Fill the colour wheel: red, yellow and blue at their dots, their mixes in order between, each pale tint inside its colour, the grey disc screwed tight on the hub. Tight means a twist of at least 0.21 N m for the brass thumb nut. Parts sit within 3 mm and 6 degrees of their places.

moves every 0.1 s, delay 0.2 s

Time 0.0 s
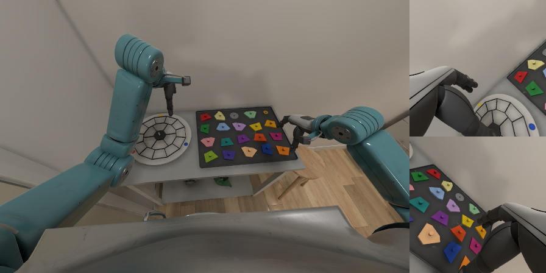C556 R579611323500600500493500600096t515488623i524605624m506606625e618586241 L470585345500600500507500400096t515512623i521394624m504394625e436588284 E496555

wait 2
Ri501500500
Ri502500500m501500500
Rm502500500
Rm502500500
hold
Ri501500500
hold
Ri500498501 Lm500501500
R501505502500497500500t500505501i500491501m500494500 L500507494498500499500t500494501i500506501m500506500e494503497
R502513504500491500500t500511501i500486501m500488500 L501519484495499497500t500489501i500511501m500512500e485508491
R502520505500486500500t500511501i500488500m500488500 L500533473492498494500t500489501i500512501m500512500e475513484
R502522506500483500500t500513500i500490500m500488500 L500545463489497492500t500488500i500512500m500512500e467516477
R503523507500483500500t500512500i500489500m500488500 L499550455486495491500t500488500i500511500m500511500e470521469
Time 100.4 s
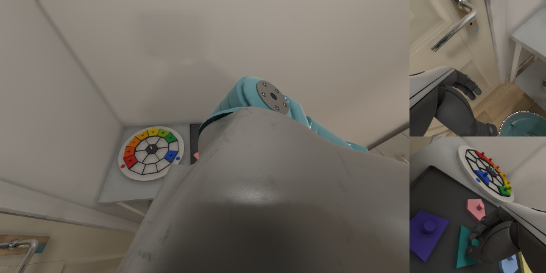C552 R521663343500600500404500529006t515535624i524557625m507556625e581578290 L425627224544588518590456495060t515491624i521416625m504416625e457610159 E427552

R499479500500499500500
R492468502500494501500m499495498e502496497
R483462504500488501500e495508499
R469468507500478500500e486521517
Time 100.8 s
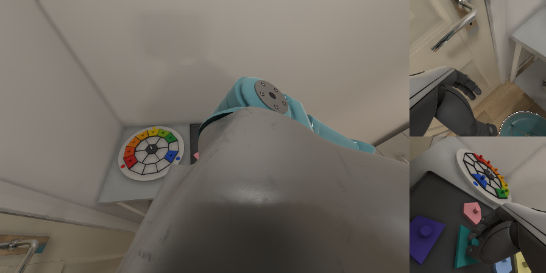C552 R520657343501600500404500528005t515536624i524557625m507556625e583576290 L425627224544588518590456495060t515491624i521416625m504416625e457610159 E427552

R458480510500470499500e478528538
R452490512499465500500e473523557
R450496512499464500500
R449499512500465500500
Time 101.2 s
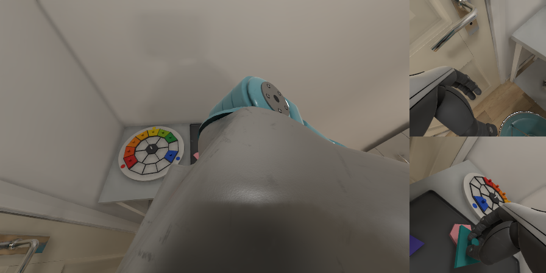C552 R506645347500600500400500493005t515536624i524557625m506555625e578583296 L425627224544588518590456495060t515491624i521416625m504416625e457610159 E427552

R449500512500465500500
R449500512500465500500
R450500512500465500500
R452500511500466501500
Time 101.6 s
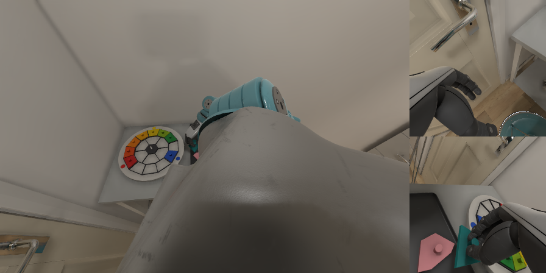C552 R482645352500600500421500438005t515536624i524557625m506555625e557586331 L425627224544588517590456495060t515491624i521416625m504416625e457610159 E427552

R454501511500468501500
R457508511500471500500
R459516511500475500500
R471520506500483501500
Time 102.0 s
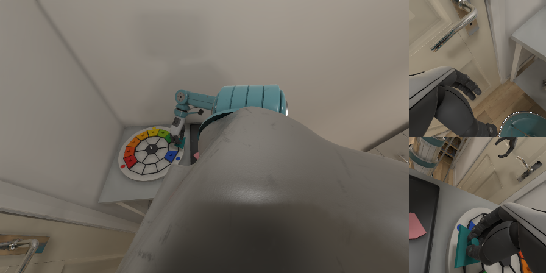C552 R465646357500600500454500411005t515536624i524557625m506555625e536585344 L425627224544588517590456495060t515491624i521416625m504416625e457610159 E427552

R486521502
R497516500501498500500
R499507500501500500500
Rt499508498i498494498m500497499
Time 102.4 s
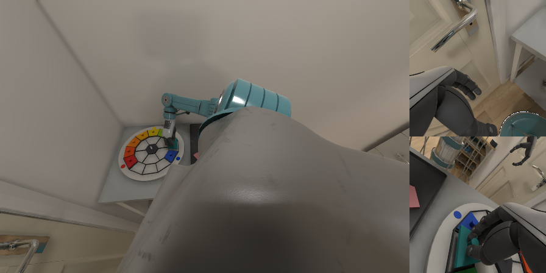C552 R456654359500600499472499404005t515536624i524557625m506555625e514588346 L425627224544588517590456495060t515491624i521416625m504416625e457610159 E427552

hold
hold
R500502501500501500500
R500506501500502500500
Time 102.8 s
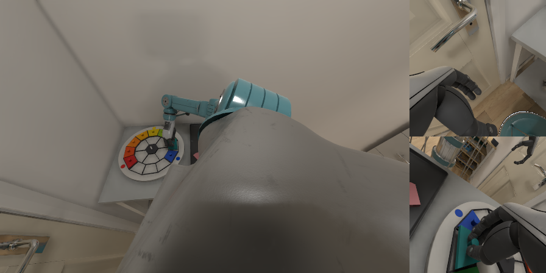C552 R455655359500600500473500404005t514536624i523556625m506555625e513588345 L425627224544588518590456495060t515491624i521416625m504416625e457610159 E427552

R500507500500502500500
R500506500
R500506500
R500506500
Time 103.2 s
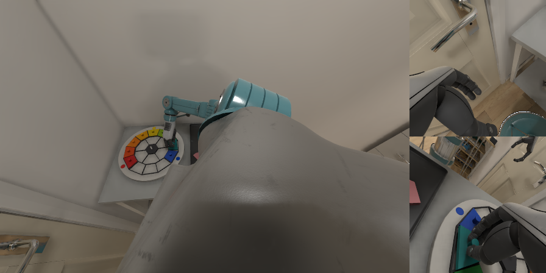C552 R455658359500600500470500405005t514536624i523556625m506555625e513589345 L425627224544588518590456495060t515491624i521416625m504416625e457610159 E427552

hold
hold
R500501500t500507498i499495499
Rt500503499i500498499m500499499
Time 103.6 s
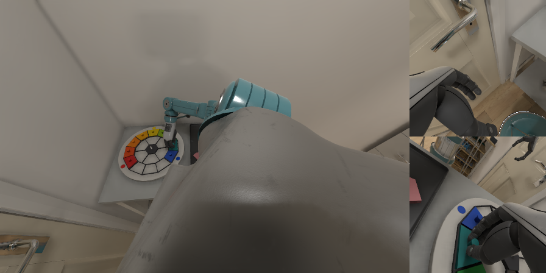C552 R455659359500600500470500405005t515536624i523556625m506555625e512589344 L425627224544588518590456495060t515491624i521416625m504416625e457610159 E427552

Rt500499500i500501500m500501500
Rt500499500
Rt500498500i500502500m500502500
Rt500497500i500503500m500503500
Rt500497500i500503500m500503500
Rt500496500i500503500m500503500
R500500500i500503500
R501492500t500490500i500509500m500508500
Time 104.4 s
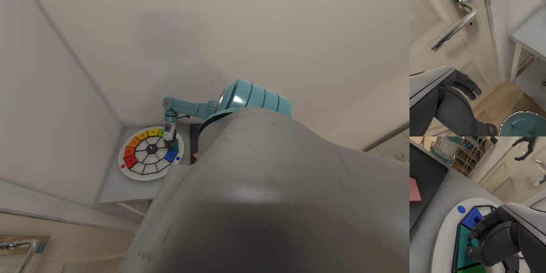C552 R455659359500600500470500404010t515534624i524559625m506558625e512589344 L425627224544588518590456495060t515491624i521416625m504416625e457610159 E427552

R503480499t500489500i500509500m500509500
R513474494t500494500i500505500
R527475485500501500500t500499500
R541483478t500502500
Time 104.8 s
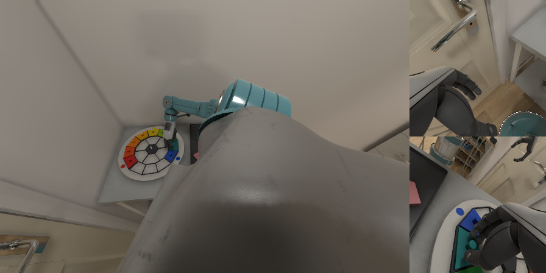C552 R456655359500600500470500405026t515525624i524567625m506565625e515588345 L425627224544588517590456495060t515491624i521416625m504416625e457610159 E427552

R550491473499502500500
R554497471
R555500470499502500500
R556501470499502500500
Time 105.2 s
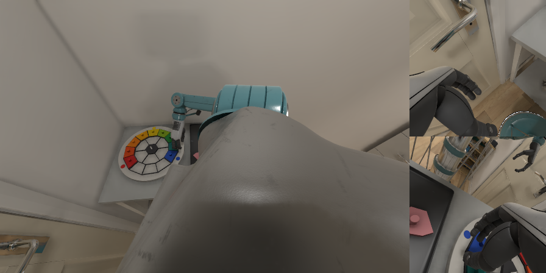C552 R471648351500600501469501405029t515525624i523568625m506569625e537583346 L425627224544588518590456495060t515491624i521416625m504416625e457610159 E427552

R556501470499502500500
R556501471
R556501471500502499500e545490457
R552503472e537500447
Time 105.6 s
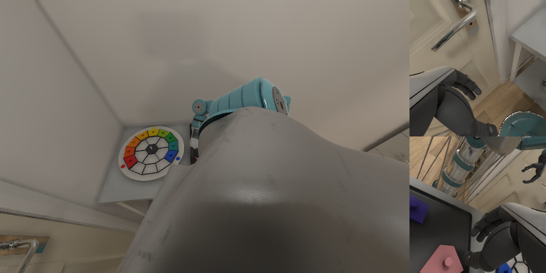C552 R494647338499600500466500406028t515525624i523568625m506569625e560578335 L425627224544588518590456495060t515491624i521416625m504416625e457610159 E427552

R547507475e526510441
R534514482499501499500e512516451
R520520489e502514471
R508517495
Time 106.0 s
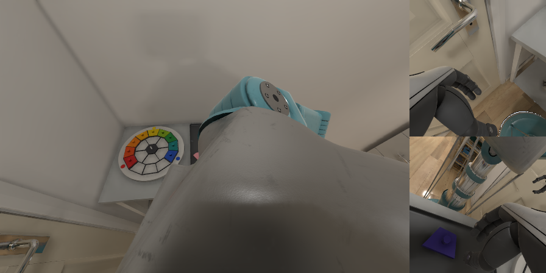C552 R516649327499600501464500407028t515525624i524568625m506569625e576577314 L425627224544588518590456495060t515491624i521416625m504416625e457610159 E427552

hold
hold
hold
hold
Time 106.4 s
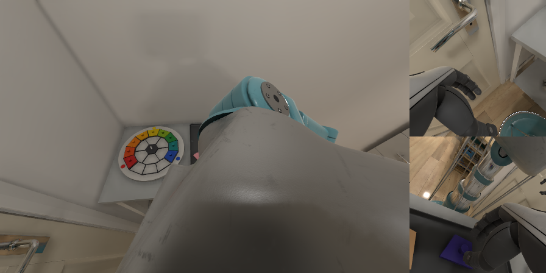C552 R522655323500600500463500407028t515525624i524568625m506569625e577581306 L425627224544588518590456495060t515491624i521416625m504416625e457610159 E427552

R500509500
R500518500t500501500i500498500m500498500
R500520500t500504500i500496500m500495500
R500516500
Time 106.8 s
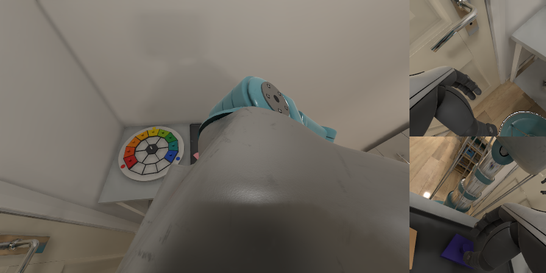C552 R522657323500600500463500407028t515525624i524568625m506569625e576581306 L425627224544588518590456495060t515491624i521416625m504416625e457610159 E427552

R500510500i500496500m500495500
Rt500503500i500496500m500495500
Ri500496500m500495500
Rt500503500i500496500m500495500
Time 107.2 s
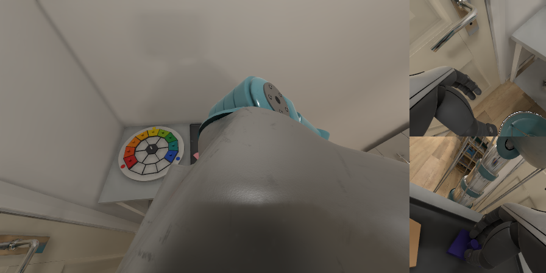C552 R522663323500600500463500407020t515529624i524564625m506563625e574584307 L425627224544588518590456495060t515491624i521416625m504416625e457610159 E427552

Rt500503500i500496500m500495500
Rt500503500i500496500m500495500
Rt500503500i500496500m500495500
Rt500504500i500495500m500495500
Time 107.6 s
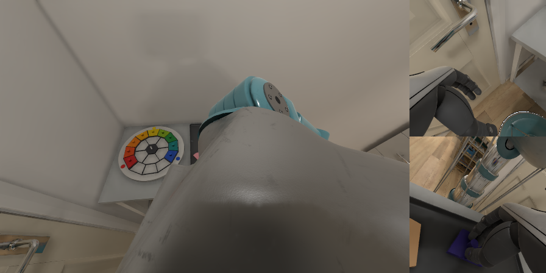C552 R522663323500600500463500407011t515532624i524559625m506557625e574584307 L425627224544588518590456495060t515491624i521416625m504416625e457610159 E427552

Rt500499500i500497500m501500500
Rt500503499i500499499m500499499
Rt501508498i499498499m500498498
R500498500t501512496i499497498m499496497
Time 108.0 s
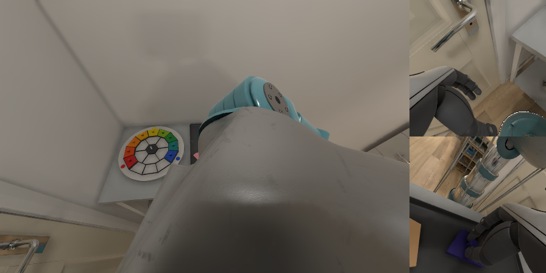C552 R522663323500600500463500407008t515532624i524555626m506554626e574584307 L425627224544588518590456495060t515491624i521416625m504416625e457610159 E427552

R500490500t501510497
R499480500500501501500i499494498m500495498
R493469501500505501500
R485463501500512500500m500497499e504499489
